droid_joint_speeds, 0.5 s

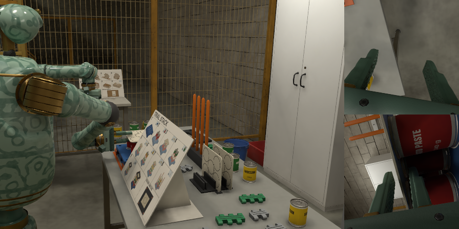R joints 77 -14 -125 67 71 -150 99, 544 -6 113, 88 -48 0, 0 0 -100, 22. L joints 93 47 -86 93 124 -111 119, 514 268 179, 1 0 -100, -61 79 0, 66. Torso joints 361. Base. Camera -359 -1138 563, 70 67 -23, 69 -72 1

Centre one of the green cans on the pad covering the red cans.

[-0.46, 0.14, 0.65, 0.18, -0.59, -0.40, -0.23, 0.80, 0.00, 0.00, 0.00, 0.00, 0.00, 0.00, 0.00, 0.40, 0.001, 0.000, 0.000, 0.000]
